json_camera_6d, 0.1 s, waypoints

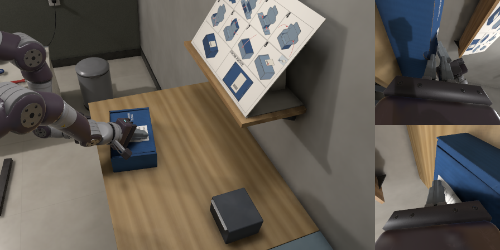R -155 33 1046, 59 4 81, -46 84 29, 0. L -261 28 1035, 99 10 10, 15 -73 -67, 13. Base. Camera 846, 5 -72 -69
{"right": {"position": [-0.155, 0.033, 1.046], "rotation": [0.663, 0.548, -0.510, -0.464, 0.836, 0.294], "gripper": 0.000}, "left": {"position": [-0.261, 0.028, 1.035], "rotation": [-0.004, -0.678, 0.735, 0.146, -0.727, -0.671], "gripper": 0.013}, "base": [0.000, 0.000, 0.000]}

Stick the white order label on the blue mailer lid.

{"right": {"position": [-0.155, 0.036, 1.048], "rotation": [0.657, 0.551, -0.514, -0.471, 0.833, 0.291], "gripper": 0.000}, "left": {"position": [-0.281, 0.027, 1.034], "rotation": [0.003, -0.678, 0.735, 0.146, -0.727, -0.671], "gripper": 0.012}, "base": [0.001, 0.000, 0.000]}
